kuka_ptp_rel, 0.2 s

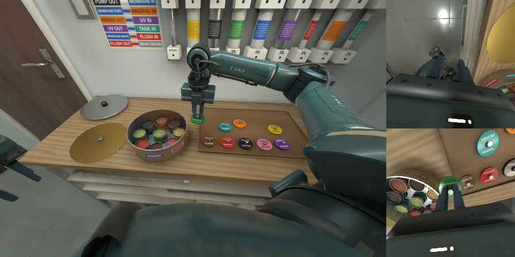R joints 88 50 -79 104 -89 100 -89, 455 -229 933, 0 0 -100, -61 -79 0, 14. L joints 130 60 -125 120 -73 82 -82, 383 265 949, -1 0 -100, 71 -70 0, 36. Torso joints 319. Base. Head -26 44. Camera 103 -36 1251, 64 -31 -70, -44 -90 0

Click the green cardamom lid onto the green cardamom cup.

R: PTP_REL {A1 0.15, A2 -8.16, A3 -0.40, A4 -4.23, A5 -0.83, A6 -0.03, A7 3.85}
R: GRIP(7.7)
